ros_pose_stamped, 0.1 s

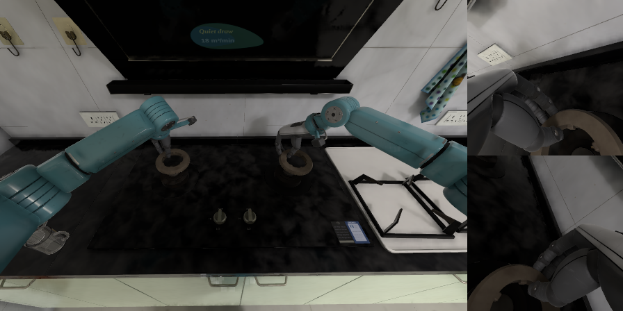R 625 -181 110, 1 0 -100, 71 71 0, 14, tips 15 31 124, 24 60 126, 6 60 125. L 626 246 109, 0 0 -100, -70 -71 0, 15, tips 16 -29 125, 25 -59 126, 6 -59 125. Base. Head 0 43. Camera 172 1 517, 73 0 -68, 0 -100 0
right_pose: {position: {x: 0.6250, y: -0.1805, z: 0.1099}, orientation: {x: 0.384, y: 0.923, z: 0.001, w: 0.002}}
right_gripper: {position: 0.0144}
right_thumb: {thumb_x: 0.0154, thumb_y: 0.0307, thumb_z: 0.1245}
right_index: {index_x: 0.0236, index_y: 0.0599, index_z: 0.1256}
right_middle: {middle_x: 0.0063, middle_y: 0.0601, middle_z: 0.1246}
left_pose: {position: {x: 0.6259, y: 0.2456, z: 0.1094}, orientation: {x: -0.925, y: 0.380, z: 0.002, w: 0.001}}
left_gripper: {position: 0.0149}
left_thumb: {thumb_x: 0.0160, thumb_y: -0.0293, thumb_z: 0.1247}
left_index: {index_x: 0.0246, index_y: -0.0591, index_z: 0.1257}
left_middle: {middle_x: 0.0064, middle_y: -0.0593, middle_z: 0.1249}
base: {forward: 0.0000, left: 0.0000, turn_left: 0.000}
head: {pan: 0.001, tilt: 0.751}

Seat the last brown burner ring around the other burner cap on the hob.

right_pose: {position: {x: 0.6247, y: -0.1813, z: 0.1107}, orientation: {x: 0.384, y: 0.924, z: 0.001, w: 0.001}}
right_gripper: {position: 0.0000}
right_thumb: {thumb_x: 0.0186, thumb_y: 0.0538, thumb_z: 0.1164}
right_index: {index_x: 0.0220, index_y: 0.0479, index_z: 0.1216}
right_middle: {middle_x: 0.0058, middle_y: 0.0520, middle_z: 0.1212}
left_pose: {position: {x: 0.6256, y: 0.2448, z: 0.1106}, orientation: {x: -0.925, y: 0.380, z: 0.003, w: 0.001}}
left_gripper: {position: 0.0002}
left_thumb: {thumb_x: 0.0200, thumb_y: -0.0544, thumb_z: 0.1156}
left_index: {index_x: 0.0213, index_y: -0.0471, index_z: 0.1209}
left_middle: {middle_x: 0.0059, middle_y: -0.0514, middle_z: 0.1217}
base: {forward: 0.0009, left: 0.0077, turn_left: -0.002}
